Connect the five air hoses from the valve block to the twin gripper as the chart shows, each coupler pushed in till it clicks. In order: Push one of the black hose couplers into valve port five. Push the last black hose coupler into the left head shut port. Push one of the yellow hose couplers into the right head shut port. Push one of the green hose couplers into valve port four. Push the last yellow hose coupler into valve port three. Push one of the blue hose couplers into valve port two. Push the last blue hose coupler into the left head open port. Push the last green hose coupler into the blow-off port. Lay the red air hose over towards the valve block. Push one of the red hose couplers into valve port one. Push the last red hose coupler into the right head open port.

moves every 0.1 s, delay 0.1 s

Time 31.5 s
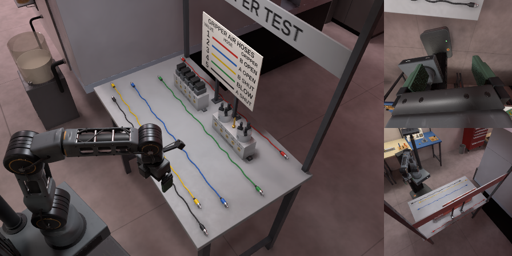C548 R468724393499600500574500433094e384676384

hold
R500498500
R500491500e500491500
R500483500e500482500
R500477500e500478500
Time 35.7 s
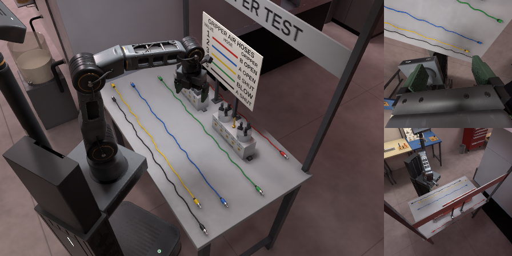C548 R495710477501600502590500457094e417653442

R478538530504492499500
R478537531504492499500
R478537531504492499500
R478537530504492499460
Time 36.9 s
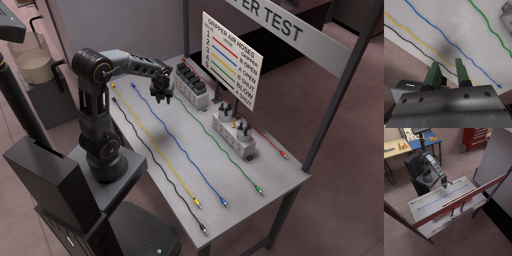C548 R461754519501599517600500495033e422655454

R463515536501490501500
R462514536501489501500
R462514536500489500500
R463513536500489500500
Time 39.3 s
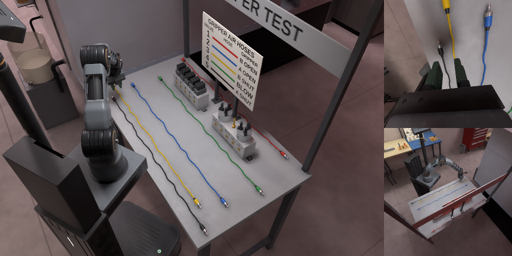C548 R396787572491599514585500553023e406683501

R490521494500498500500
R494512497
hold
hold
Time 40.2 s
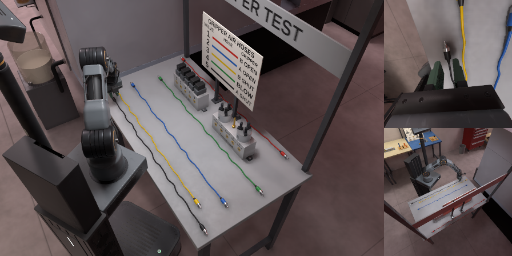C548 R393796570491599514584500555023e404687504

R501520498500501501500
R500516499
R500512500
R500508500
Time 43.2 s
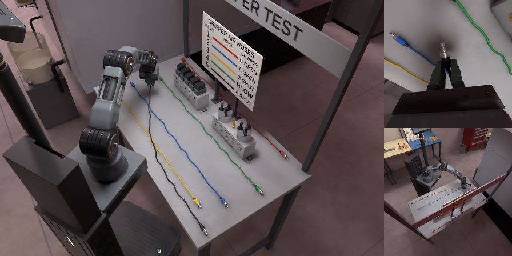C548 R450785584503599517598500481016e429692505

R534497487500517500500
R532498481500517499500
R530499476500518499500
R528499472500518500500
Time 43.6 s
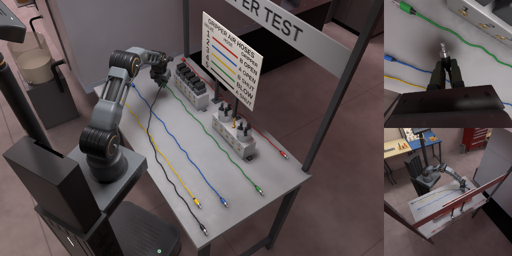C548 R462784577507598516591500459016e435689502

R527500469500518500500
R527500468500518500500
R527500467500517500500
R526500467500517500500
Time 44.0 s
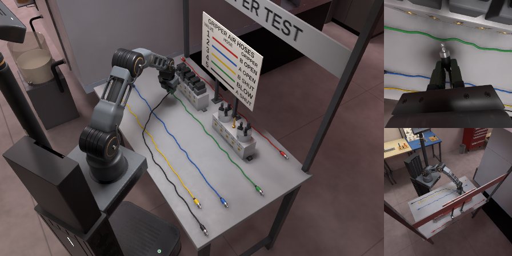C548 R474784564511598514576500436016e440684495

R526502468500517500500
R525510472499516500500
R523518478499514500500
R515523488500508500500
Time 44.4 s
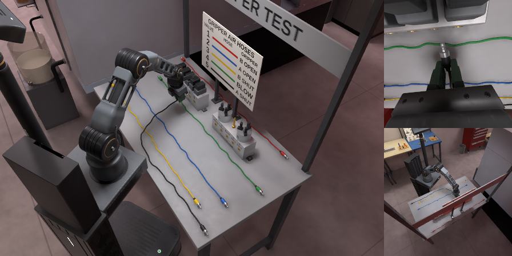C548 R486787551514598510558500419016e445683492

R507521497
R502513501
hold
hold
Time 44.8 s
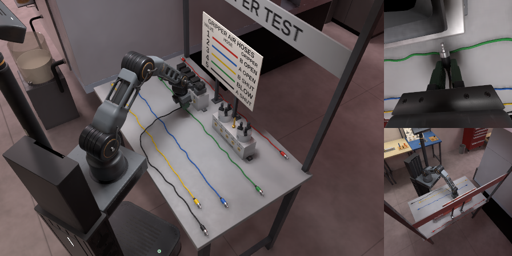C548 R489795549515598510554500416016e447687494

hold
R503500504499500500500
R506500507
R507500507
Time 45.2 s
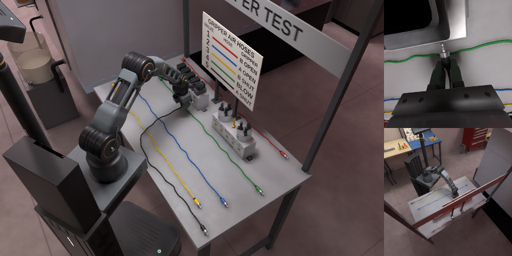C548 R490795551515599509554500416016e448688494

R507500505
R508499506
R511499507
R513499509
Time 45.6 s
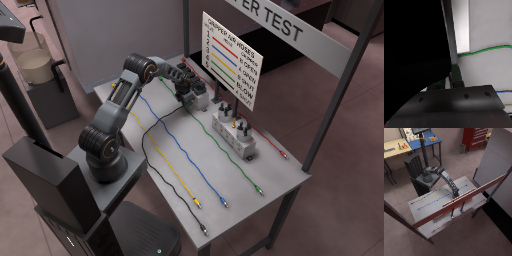C548 R492795552514599508554499416016e449691495

R514499510
R513499509
R510499507
R510499507
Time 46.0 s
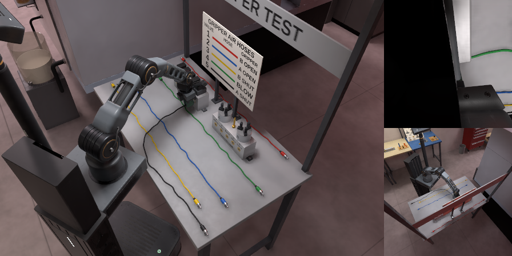C548 R494795553513599507554499416016e450693496

hold
R509499506
R504499503
R499499500
R499499499
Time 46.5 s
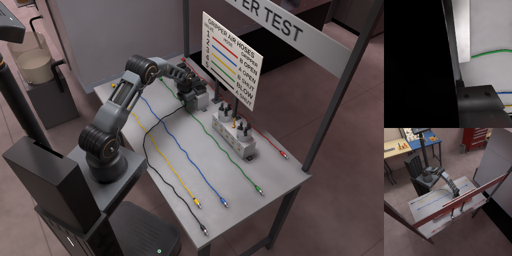C548 R494795553514599509554500416016e450691496

R499498499501500499517
R499498499500500499500
hold
R499499500
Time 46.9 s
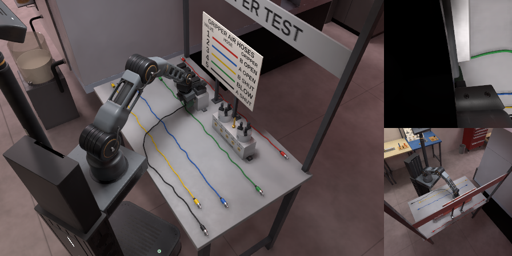C548 R493794553515599509555499416032e449691495

hold
hold
hold
hold
R493489495
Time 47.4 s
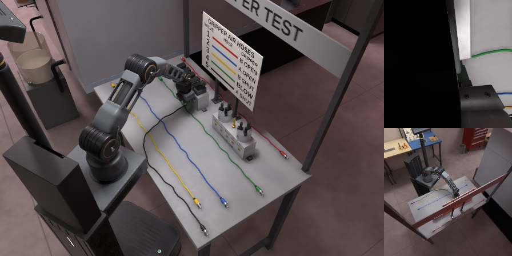C548 R493795553515598509555499416033e449691495

R485477490501500501500
R479468483501501500500
R478466476500503500500
R486473465500507500500
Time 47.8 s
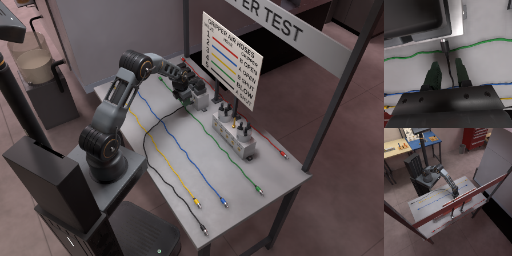C548 R485782546515598510553500415033e443677488

R496484454499511501500
R504494449499513501500
R508499447499515500500
R509501446500516500500
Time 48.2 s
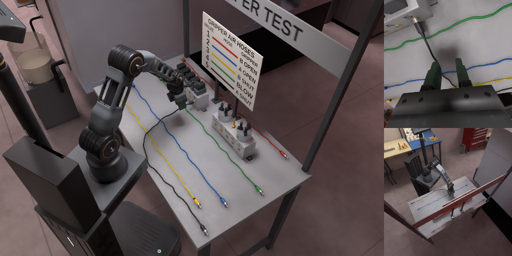C548 R485778528516598507539501408033e441668476

R509501446500515500500
R510501447499515500500
R510501447499516500500
R510501447499516500500
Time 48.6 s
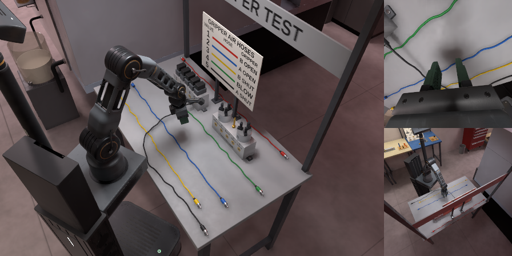C548 R489778504517598503516501401033e441663465

R509500446500515500500
R509500447500515500500
R509501447499515500500
R510501446499515500500
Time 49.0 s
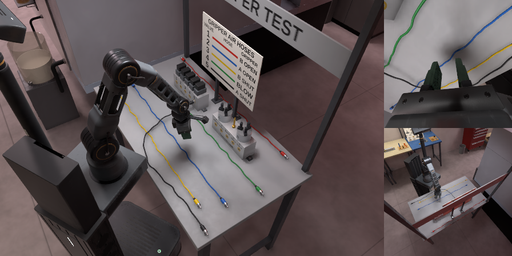C548 R493778481517598500493501400033e441660456

R510501446499516500500
R510500446499516500500
R509500446499515500500
R509500446499515500500
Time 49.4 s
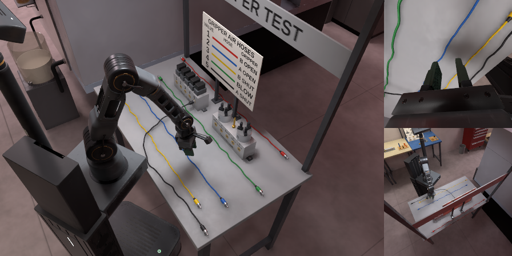C548 R497779458517599496470501405033e443659447

R510501446499516500500
R510502447499516500500
R510503447500515500500
R509505446500515500500
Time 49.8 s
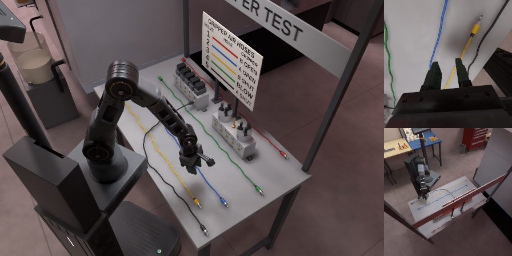C548 R501779435515599492449501414033e446660438

R509508446499514500500
R509511448499514500500
R509514448499514500500
R509516448499513500500
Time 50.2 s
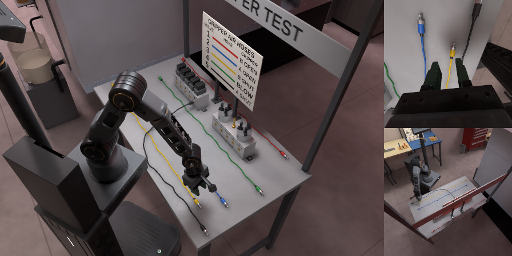C548 R505784409513599489430501429033e453665428

R508518451499512500500
R507516458499510500500
R506512468499508500500
R503507482
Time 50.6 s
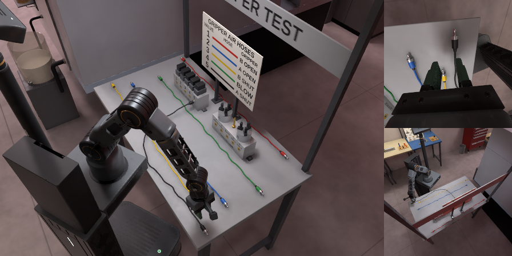C548 R508791392510599486420500441033e459672419

R501503494
R501500499500501500500
hold
R500500500500500500500
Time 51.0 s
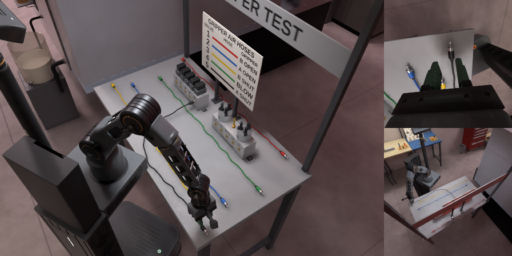C548 R508791390510599486419500442033e460672418

R499502500
R496511501500502500500
R492521502500504500500
R493525502499504500500
